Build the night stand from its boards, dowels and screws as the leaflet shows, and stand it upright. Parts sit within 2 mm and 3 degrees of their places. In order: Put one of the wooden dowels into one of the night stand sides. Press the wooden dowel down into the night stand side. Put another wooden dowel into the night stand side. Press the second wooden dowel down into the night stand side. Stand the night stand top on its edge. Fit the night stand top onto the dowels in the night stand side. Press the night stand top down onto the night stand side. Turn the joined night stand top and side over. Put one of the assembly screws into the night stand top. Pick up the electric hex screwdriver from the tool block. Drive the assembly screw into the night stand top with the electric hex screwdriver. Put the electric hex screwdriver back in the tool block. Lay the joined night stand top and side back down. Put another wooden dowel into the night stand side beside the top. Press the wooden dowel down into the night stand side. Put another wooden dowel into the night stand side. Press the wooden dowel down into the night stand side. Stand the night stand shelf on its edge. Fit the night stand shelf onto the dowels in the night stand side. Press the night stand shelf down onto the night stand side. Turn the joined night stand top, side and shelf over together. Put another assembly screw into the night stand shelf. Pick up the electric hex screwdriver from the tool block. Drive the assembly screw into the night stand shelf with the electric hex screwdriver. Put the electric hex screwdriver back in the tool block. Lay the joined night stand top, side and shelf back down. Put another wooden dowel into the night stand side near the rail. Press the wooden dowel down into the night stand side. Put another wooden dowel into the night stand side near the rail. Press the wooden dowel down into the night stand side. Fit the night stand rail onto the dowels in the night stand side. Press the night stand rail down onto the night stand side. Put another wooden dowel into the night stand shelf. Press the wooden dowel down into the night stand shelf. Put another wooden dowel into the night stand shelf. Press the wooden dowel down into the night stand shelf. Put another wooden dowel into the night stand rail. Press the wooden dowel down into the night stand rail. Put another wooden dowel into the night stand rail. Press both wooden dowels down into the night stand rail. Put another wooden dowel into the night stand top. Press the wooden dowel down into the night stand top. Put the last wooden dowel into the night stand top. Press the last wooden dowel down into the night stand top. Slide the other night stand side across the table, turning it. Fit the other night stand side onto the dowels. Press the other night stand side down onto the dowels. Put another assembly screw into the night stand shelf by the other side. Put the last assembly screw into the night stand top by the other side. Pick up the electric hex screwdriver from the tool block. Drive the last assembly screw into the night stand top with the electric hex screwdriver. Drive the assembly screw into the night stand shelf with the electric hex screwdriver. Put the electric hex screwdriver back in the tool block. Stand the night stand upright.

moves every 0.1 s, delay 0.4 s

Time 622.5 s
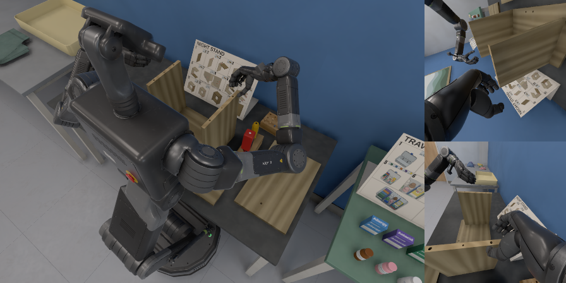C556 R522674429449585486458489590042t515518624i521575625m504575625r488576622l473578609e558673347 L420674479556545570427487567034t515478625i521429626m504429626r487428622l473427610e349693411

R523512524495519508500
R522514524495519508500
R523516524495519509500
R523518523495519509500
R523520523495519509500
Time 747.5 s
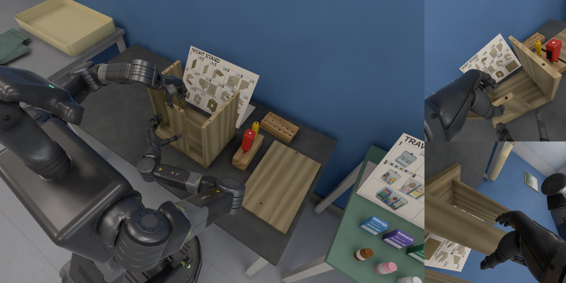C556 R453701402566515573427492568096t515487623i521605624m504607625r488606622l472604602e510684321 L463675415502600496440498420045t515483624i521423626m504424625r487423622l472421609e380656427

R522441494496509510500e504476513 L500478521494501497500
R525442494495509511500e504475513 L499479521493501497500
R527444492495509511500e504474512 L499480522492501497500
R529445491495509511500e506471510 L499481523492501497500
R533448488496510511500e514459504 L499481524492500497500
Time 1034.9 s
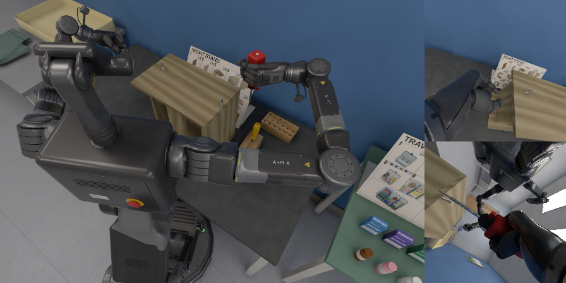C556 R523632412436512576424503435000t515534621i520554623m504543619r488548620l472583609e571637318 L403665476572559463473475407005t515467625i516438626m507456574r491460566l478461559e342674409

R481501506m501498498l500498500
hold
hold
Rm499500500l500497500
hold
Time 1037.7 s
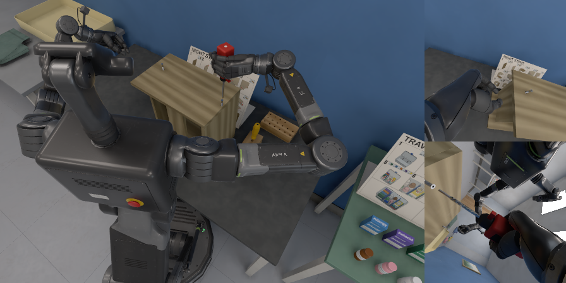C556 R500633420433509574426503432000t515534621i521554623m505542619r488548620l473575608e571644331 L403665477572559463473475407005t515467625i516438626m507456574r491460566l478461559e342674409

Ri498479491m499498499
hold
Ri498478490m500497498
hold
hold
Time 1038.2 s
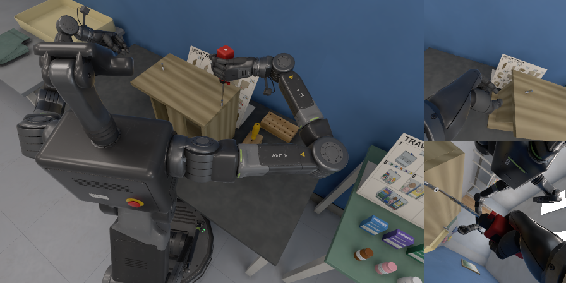C556 R500635420433508574426503432000t516534621i521554623m505542619r488547619l472574608e571644330 L403665477572559463473475407005t515467625i516438626m507456574r491460566l478461559e342674409

hold
hold
hold
R499499501
R499499502
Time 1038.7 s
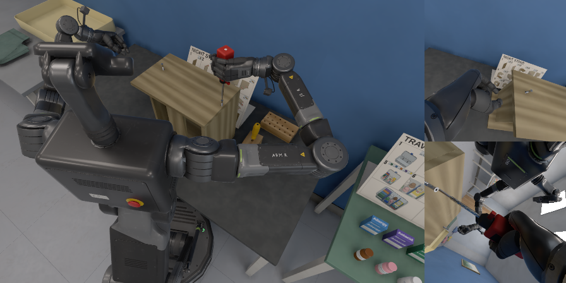C556 R500635420433508574426503432000t516534621i521555624m505542618r488547619l472574608e571644330 L403665477572559463473475407005t515467625i516438626m507456574r491460566l478461559e342674409

hold
R499499499r501496498l501498500
R499500498
hold
R499500499
hold
R499500499
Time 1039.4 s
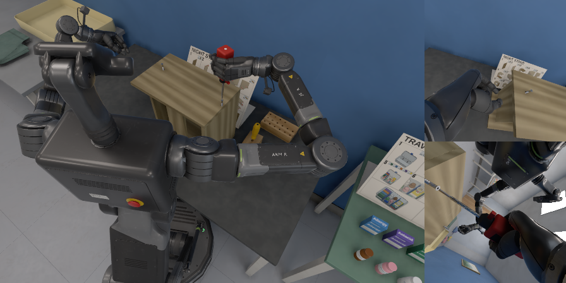C556 R500635420433508574426503432000t516534621i521555624m505542618r488547619l473574608e571644331 L403665477572559463473475407005t515467625i516438626m507456574r491460566l478461559e342674409

hold
R499500498
R499500499
R499501499
hold
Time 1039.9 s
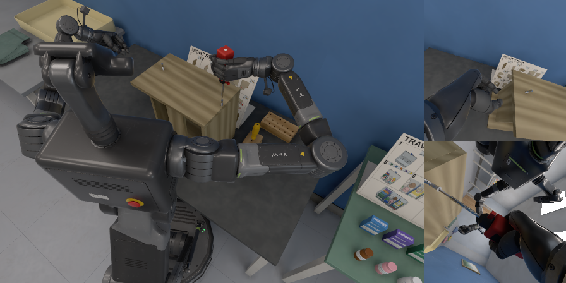C556 R500636421433508574426503432000t516534621i521555624m505542618r488547619l473573608e571644331 L403665477572559463473475407005t515467625i516438626m507456574r491460566l478461559e342674409

hold
hold
hold
hold
R499499499
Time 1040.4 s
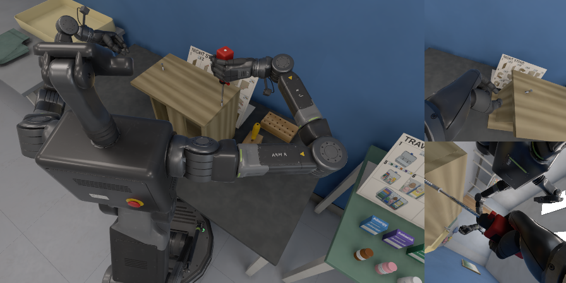C556 R500636420433508574426503432000t516534621i521555623m505542618r488547619l473573608e571644331 L403665477572559463473475407005t515467625i516438626m507456574r491460566l478461559e342674409

R499500499t503539480m500497498r501497499l499499501
hold
R499501499
R500502499m500499499
hold
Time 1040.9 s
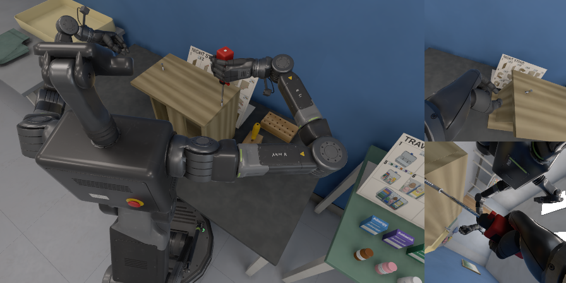C556 R500637421433508574426503432000t516534621i521555623m505542618r488547619l473573608e571644331 L403665477572559463473475407005t515467625i516438626m507456574r491460566l478461559e342674409

R500503499
R500504500m499499500
hold
R500504500
Rm500496497
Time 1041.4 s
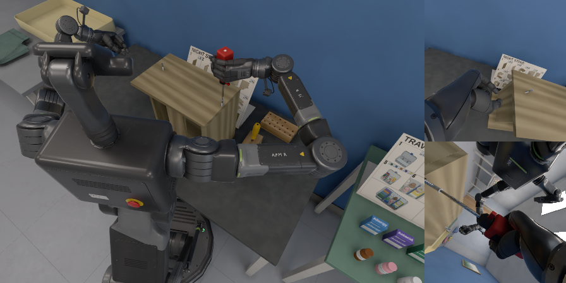C556 R500637420433508574426503432000t515534621i521555623m506543618r489548619l472574609e571644331 L403665477572559463473475407005t515467625i516438626m507456574r491460566l478461559e342674409

hold
R500504499
hold
hold
R500503499
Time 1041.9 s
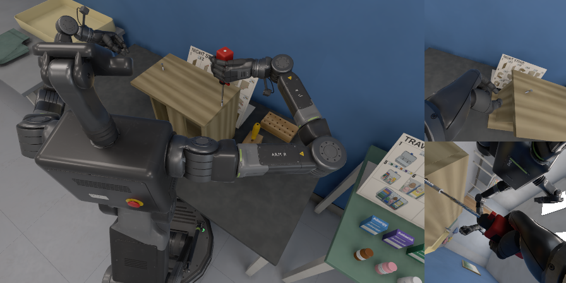C556 R500637421432508573427503432000t515534621i521555623m505542618r489548619l472574609e571645332 L403665477572559463473475407005t515467625i516438626m507456574r491460566l478461559e342674409

hold
R500503499
hold
hold
R500503499m500498499r500496498l501499500
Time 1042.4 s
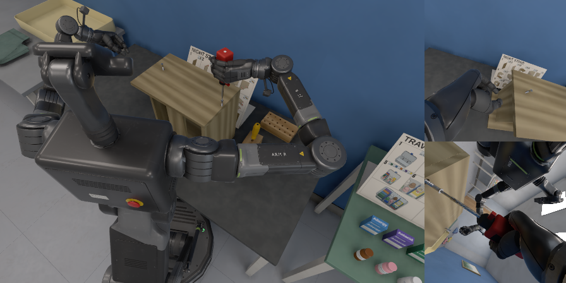C556 R500638421432508573427503432000t515534621i521555623m505542618r489548619l472573609e571645332 L403665477572559463473475407005t515467625i516438626m507456574r491460566l478461559e342674409

hold
hold
hold
R500503499
hold
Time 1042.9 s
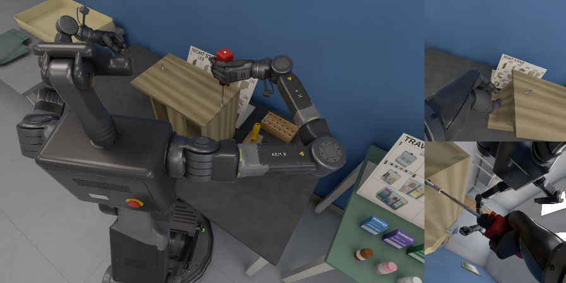C556 R500638421432508573427503432000t515534621i521555623m505542618r488547619l472574609e571645332 L403665477572559463473475407005t515467625i516438626m507456574r491460566l478461559e342674409

hold
R501503499
hold
hold
R500503500
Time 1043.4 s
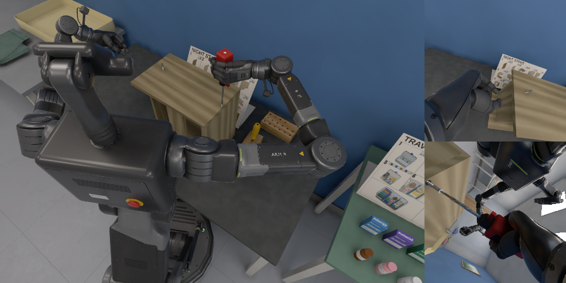C556 R500639421432508573427503431000t515534621i521555623m505542618r488547619l472574609e571645332 L403665477572559463473475407005t515467625i516438626m507456574r491460566l478461559e342674409

hold
R500503499
R501503499
hold
R501503499
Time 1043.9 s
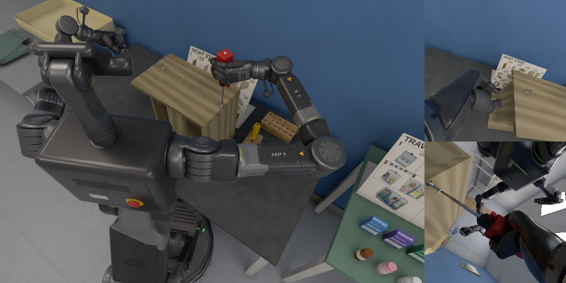C556 R500639421432508573427503431000t515534621i521555623m505542618r488547619l472574609e571645332 L403665477572559463473475407005t515467625i516438626m507456574r491460566l478461559e342674409

R500503499
hold
R500504500
Rt505539480i498479491m500498499r501497499
hold
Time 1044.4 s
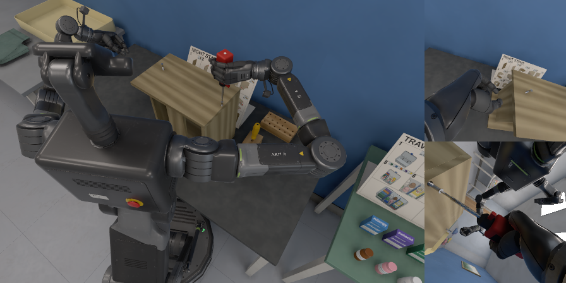C556 R500640421432508573427503431000t515534621i521555623m505542618r488547619l472574609e571645332 L403665477572559463473475407005t515467625i516438626m507456574r491460566l478461559e342674409

R501503499
hold
hold
hold
hold
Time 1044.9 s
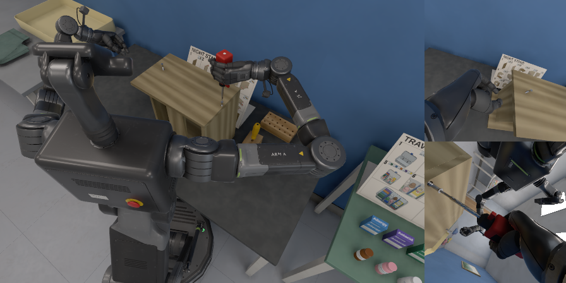C556 R499640421432508572427503431000t515534621i522555624m505542618r489548619l472574609e571645332 L402665477572559463473475407005t515467625i516438626m507456574r491460566l478461559e342674409

hold
hold
hold
hold
hold
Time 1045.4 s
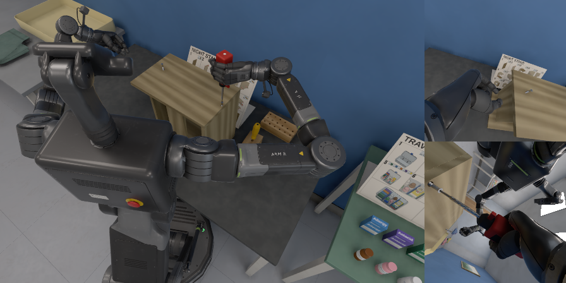C556 R499640421431508572428503431000t515534621i523555624m505542618r489548619l472574609e571645332 L403665477572559463473475407005t515467625i516438626m507456574r491460566l478461559e342674409

hold
hold
hold
hold
hold
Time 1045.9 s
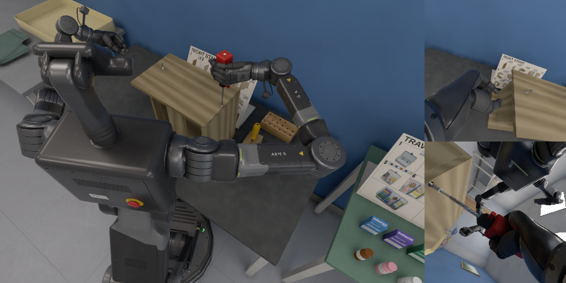C556 R500640421431507572428502431000t515534621i523555624m505542618r489548619l472573609e571645332 L403665477572559463473475407005t515467625i516438626m507456574r491460566l478461559e342674409

hold
hold
hold
hold
hold
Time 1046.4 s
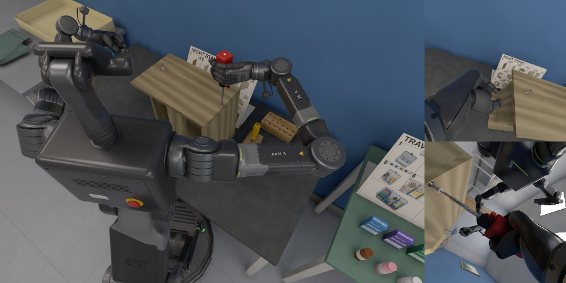C556 R500640421431507572428502431000t515534621i523555624m505542618r489548619l472573609e571645332 L403665477572559463473475407005t515467625i516438626m507456574r491460566l478461559e342674409

hold
hold
Rt505539480i497478490m500499500l502499500
hold
hold
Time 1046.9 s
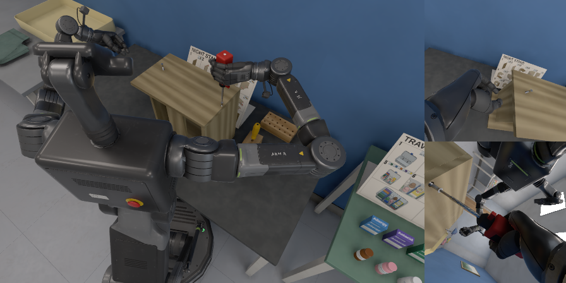C556 R500640421431507572428502431000t515534621i523555624m505542618r489548619l472573609e571645332 L403665477572559463473475407005t515467625i516438626m507456574r491460566l478461559e342674409

hold
R500501499
Rm500498498l499500500
R500502499
hold
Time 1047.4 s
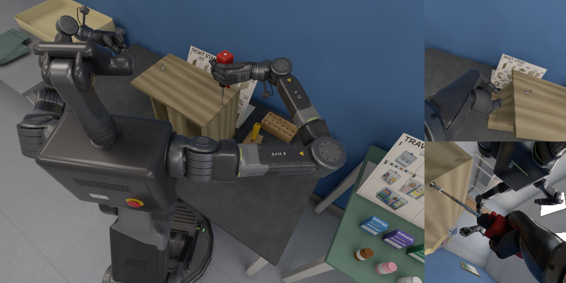C556 R500640421431508572428503431000t515534621i520555624m505542619r489547619l474573609e571645332 L403665477572559463473475407005t515467625i516438626m507456574r491460566l478461559e342674409

Rm499499500
R501503499t507538480r500497498l501499500
Rm500497498
hold
R500504499r500499500
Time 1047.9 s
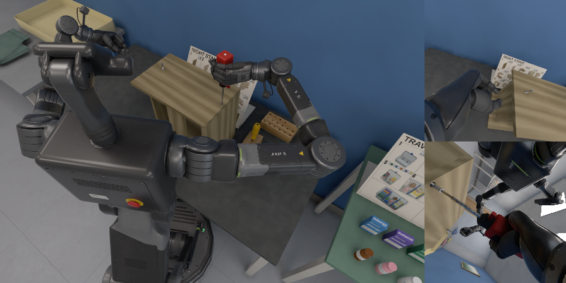C556 R500641421431508572428503431000t515535621i520555623m505542618r489547619l472573609e571645332 L403665477572559463473475407005t515467625i516438626m507456574r491460566l478461559e342674409

hold
hold
hold
R501505499t506536481m500501501r500498499
hold
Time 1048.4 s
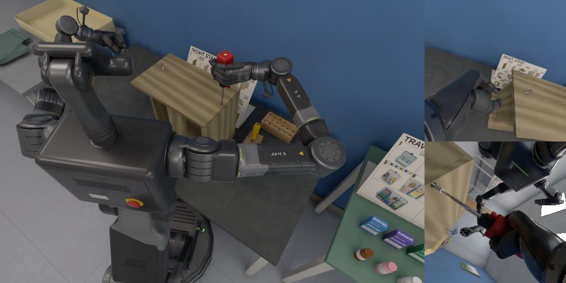C556 R500641421431508572428503431000t515535621i520555623m505541618r488547619l473573609e571646332 L403665477572559463473475407005t515467625i516438626m507456574r491460566l478461559e342674409

R501505498
hold
R501505499
R501505499
R501506499
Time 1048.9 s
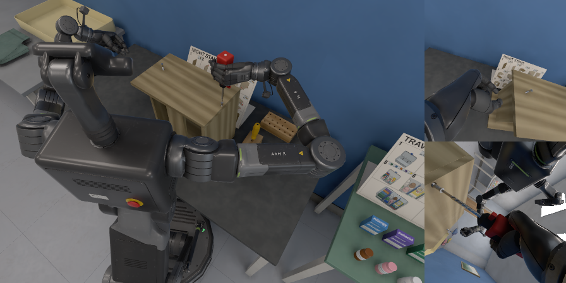C556 R500641421431508572428503431000t514537620i520554623m504543619r488546618l473573609e571646332 L402665477572559463473475407005t515467625i516438626m507456574r491460566l478461559e342674409

hold
hold
R501506499
Rt508536481m500499499r501499500l500499500
R501506499
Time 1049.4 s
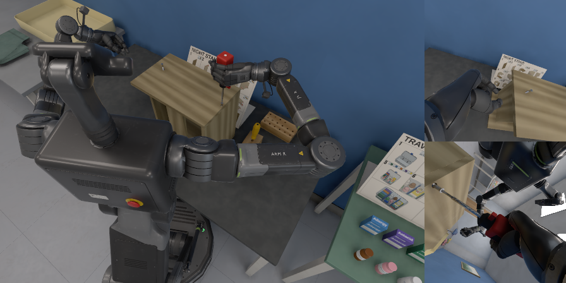C556 R499641421431508572428504431000t514537620i520554623m504543619r488546618l473573609e571646332 L402665477572559463473475407005t515467625i516438626m507456574r491460566l478461559e342674409

hold
R502506499
hold
R502506498
hold
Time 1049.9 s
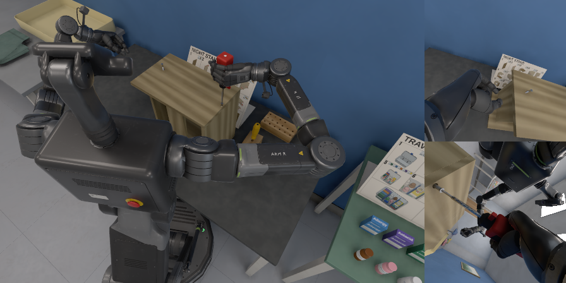C556 R499642421431508572428504431000t514537620i520554623m504543618r489546619l472572609e571646332 L402665477572559463473475407005t515467625i516438626m507456574r491460566l478461559e342674409

R501506499
R501506499
hold
R502506499
hold
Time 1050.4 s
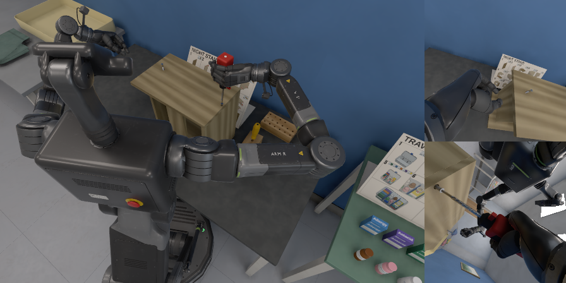C556 R499642421431508572428504430000t515537620i520554623m504543618r489546619l472572609e571646332 L402665477572559463473475407005t515467625i516438626m507456574r491460566l478461559e342674409

R502506499
hold
hold
R501506499
hold
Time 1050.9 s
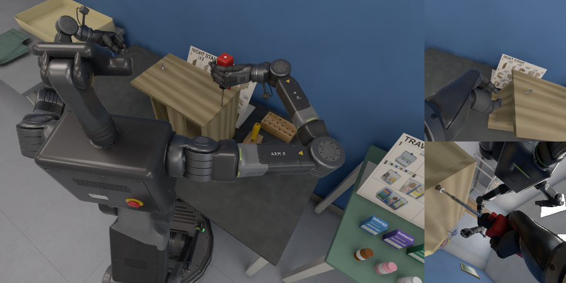C556 R499643421431508572429504430000t515537620i520554623m504543618r489546619l472572609e571646332 L402665477572559463473475407005t515467625i516438626m507456574r491460566l478461559e342674409

hold
R502505499
R502505499
R502505499
hold
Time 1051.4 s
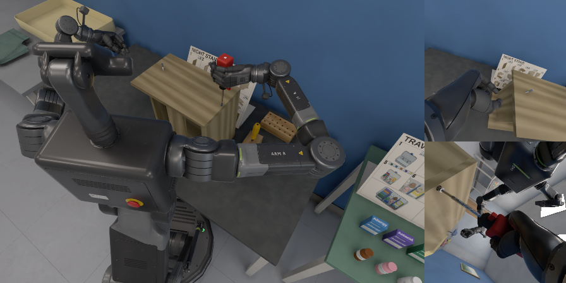C556 R499643421430508571429504430000t515538620i520554623m504543618r489546619l472572609e571646332 L402665477572559463473475407005t515467625i516438626m507456574r491460566l478461559e342674409

R501505499
R501506499
hold
hold
R502506499
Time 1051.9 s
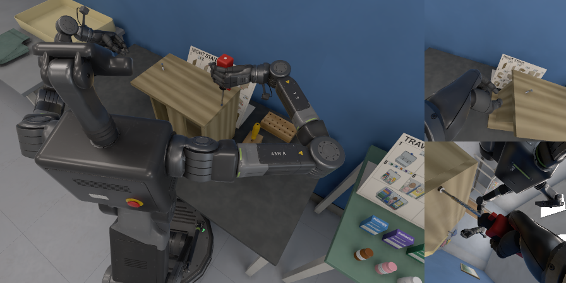C556 R499644421430508571429504430000t515538620i520554623m504543618r489546619l472572609e571646332 L402665477572559463473475407005t515467625i516438626m507456574r491460566l478461559e342674409

hold
hold
R502506499
hold
hold
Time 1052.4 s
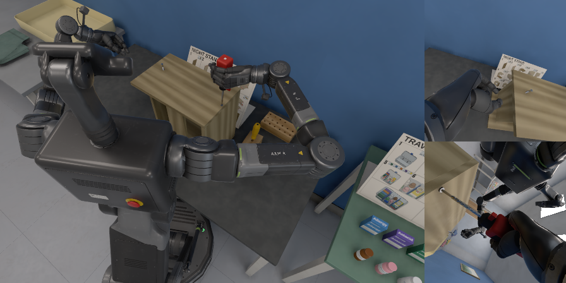C556 R499644421430508571429504430000t515538620i520554623m504543618r489546619l472572609e571646332 L402665477572559463473475407005t515467625i516438626m507456574r491460566l478461559e342674409

hold
hold
Rt507534482i499478490m501499500r499500500l500499500
hold
Ri499479491r500499500
